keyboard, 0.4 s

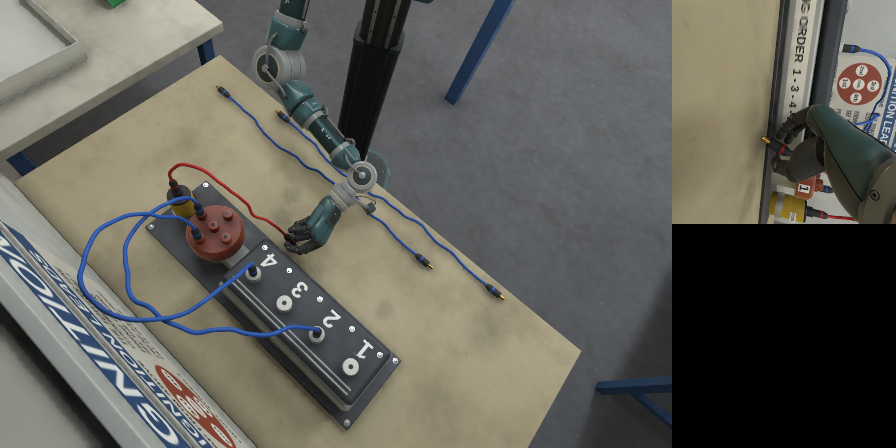R -1 894 373, -81 58 -2, -5 -11 -99, 27, tips 15 26 124, 23 68 125, 6 68 125, -10 40 65, -22 39 58. Base. Camera 930, 11 90 42, 99 -12 0

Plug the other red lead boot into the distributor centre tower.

> a4 f2
